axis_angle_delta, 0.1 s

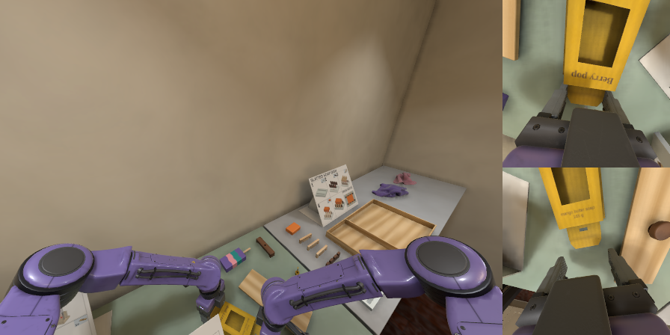R 408 -43 907, 2 5 -100, 93 -38 0, 80. L 489 151 875, 0 0 -100, -92 38 0, 65. Base. Camera 143 4 1586, 92 3 -39, 4 -100 0

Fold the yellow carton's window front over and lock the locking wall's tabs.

right position: 0.0 0.0 -0.3; rotation: 0.33 -0.93 0.14 0.1
left position: -0.1 0.0 -0.3; rotation: 0.42 -0.78 -0.47 0.1; gripper: 6.0
base: 0.0 0.0 0.0
